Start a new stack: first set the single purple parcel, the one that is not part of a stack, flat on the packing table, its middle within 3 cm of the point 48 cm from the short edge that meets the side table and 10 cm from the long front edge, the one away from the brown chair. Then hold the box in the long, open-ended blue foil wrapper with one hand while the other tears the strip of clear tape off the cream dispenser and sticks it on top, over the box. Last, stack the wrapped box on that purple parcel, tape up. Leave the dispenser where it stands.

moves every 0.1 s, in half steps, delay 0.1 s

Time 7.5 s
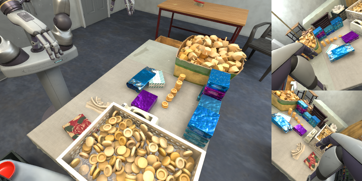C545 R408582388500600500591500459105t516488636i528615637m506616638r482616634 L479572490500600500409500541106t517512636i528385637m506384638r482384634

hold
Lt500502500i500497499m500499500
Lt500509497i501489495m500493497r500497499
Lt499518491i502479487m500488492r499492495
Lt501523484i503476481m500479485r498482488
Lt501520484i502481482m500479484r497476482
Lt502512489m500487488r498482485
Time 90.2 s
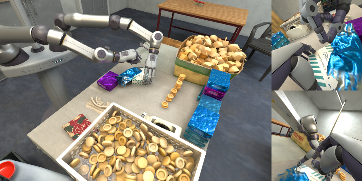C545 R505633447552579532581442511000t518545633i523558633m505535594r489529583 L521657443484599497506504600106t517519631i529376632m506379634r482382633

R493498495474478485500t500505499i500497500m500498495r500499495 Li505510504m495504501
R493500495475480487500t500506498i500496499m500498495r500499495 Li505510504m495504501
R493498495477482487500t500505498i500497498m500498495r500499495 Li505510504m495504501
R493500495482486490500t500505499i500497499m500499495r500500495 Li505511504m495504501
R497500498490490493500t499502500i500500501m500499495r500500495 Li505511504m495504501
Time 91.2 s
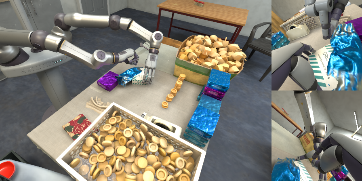C545 R503633445559578522564438546000t518544635i523560636m506533585r489528570 L521657443484599497506504600106t517519631i529376632m505379634r482382633

Ri501508502 Li505511503m495504500
Ri501507502r500502512 Li505510503m495504500
Rm500502504r500501504 Lt499494502i505510504m495504501
Rm500501501 Li505510503m495504501
Ri500500499 Li505510503m495504501
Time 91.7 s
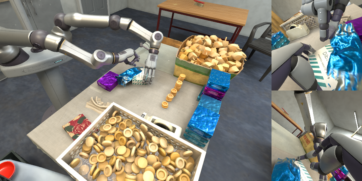C545 R503633445559578522564438546001t517536637i524570639m506536598r489531588 L521657443484599497506504600106t517519631i529376632m505379634r482382633

Ri500499499m500500501 Li505511503m495505501
R500500500501502503500i500498499 Li505510504m495505501
R501498506508508510500 Li505510504m495505501
R500496510511512512500i500498500 Li505510504m495505501
Ri500498500 Lt500495501i505511504m495505501
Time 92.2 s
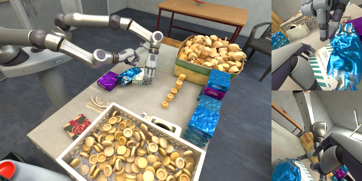C545 R503633445557579522567439543001t517535637i524569638m505536599r489531588 L521657443484599497506504600106t516518632i529376632m505378634r482382633

R500498500501502503500 Li505511504m495505501
R500502500 Li505511504m495505501
Ri500499500 Li505511504m495505501
Li505511504m495505501
L500500500i505511504m495505501
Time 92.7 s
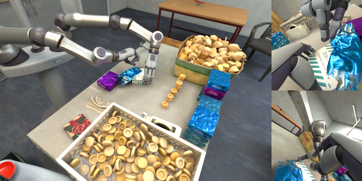C545 R503633446555580522570441539000t517535637i524567638m505536599r489531588 L521657443484599497506504600106t517518631i529376632m505378634r482382633

R499498504507506507500 Li505511504m495505501
R498496511513516516500 Li505511503m495504501
R497494515515520520500 Li505511503m495504501
R497494515516520523500i500501500 Li505511503m495505501
R494496515517522521500 Li505510504m495505501
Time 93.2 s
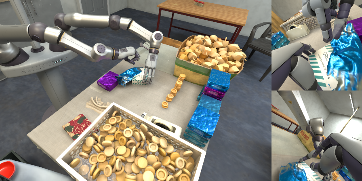C545 R502632448548584525581447525000t517535637i524566638m506536599r489531588 L521657443484599497506504600106t517518631i529376632m506378634r482382633

R491494513515522520500 Li505510504m495505501
R490496515515522520500 Li505510504m495505501
R489494512515524520500 Li505511504m495505501
R488496514515524520500 Li505511504m495505501
R487494513515524517500 Li505511504m495505501
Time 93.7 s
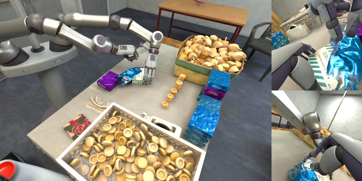C545 R499631452537588529592462499000t517535637i524567638m506536599r489531588 L520657443484599497506504600106t517518631i529376632m505378634r482382633

R488498511515526517500i500500499 Li505511504m495505501
R489498512513526516500 Li505511504m495505501
R492504512514526515500 Li505511504m495505501
R494502513514528515500 Li505511504m495505501
R493502510513528513500 Li505511504m495505501
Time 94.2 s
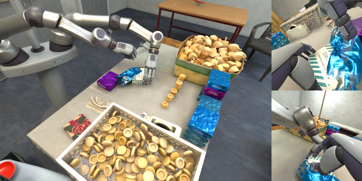C545 R496631456532589534593478471000t517535637i524567637m505536599r489531588 L521657443484599497506504600106t517518631i529376632m506379634r482382633

R492502512512528511500i500500501 Li505511504m495505501
R490502510512530511500 Li505511503m495505501
R489502512512532511500 Li505511503m495505501
R489502509510530510500 Li505511503m495505501
R486502510510530510500 Li505510504m495505501
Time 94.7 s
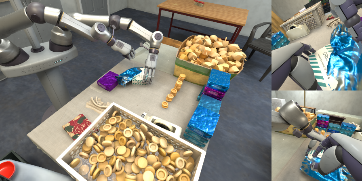C545 R494631459532588536582493444000t517535637i524567638m505536599r489531588 L521657443484599497506504600106t517518631i529376632m506379634r482382633

R484502509512532508500 Li505510504m495505501
R483502508510530507500 Li505510504m495505501
R488502504507520505500 Li505511504m495505501
R496500502 Li505511504m495505501
Li505511504m495505501
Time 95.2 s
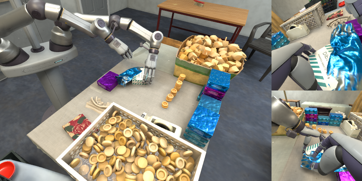C545 R491632460536586535567503426000t517535637i524567638m505536599r489531588 L521657443484599497506504600106t517518631i529376632m505379634r482382633

R499500502499500502500 Li505511504m495505501
Li505511504m495505501
R500500500500500500500 Li505511504m495505501
Li505511504m495505501
Li505511503m495505501
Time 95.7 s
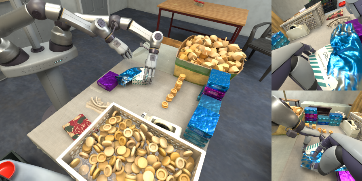C545 R490632461535587535567503426000t517535637i524567638m505536599r489531588 L521657443484599497506504600106t517518631i529376632m505379634r482382633

Li505511503m495505501
R500504500 Li505511503m495505501
R499508502502500501500 Li505510504m495505501
R497516501 Li505510504m495505501
R496524502502500504500 Li505510504m495505501
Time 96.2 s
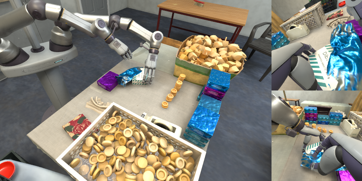C545 R490633461535587536567504426000t517535637i524567638m506536599r489531588 L521657443484599497506504600106t517518631i529376632m506379634r482382633

R498528499 Li505511504m495505501
R502526497 Li505511504m495505501
R507524493499500497500 Li505511504m495505501
R513520492496500495500 Li505511504m495505501
R516516487493500493500 Li505511504m495505501
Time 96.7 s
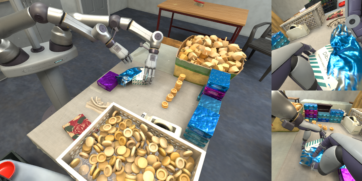C545 R491640460535587536567504426000t517535637i524567638m505536599r489531588 L521657443484599497506504600106t517519631i529376632m506379634r482382633

R517512485492500490500 Li505511504m495505501
R519510484494500488500 Li505511504m495505501
R520510485494500488500 Li505511503m495505501
R520510485490500486500 Li505511503m495505501
R518508488489500485500 Li505511503m495505501
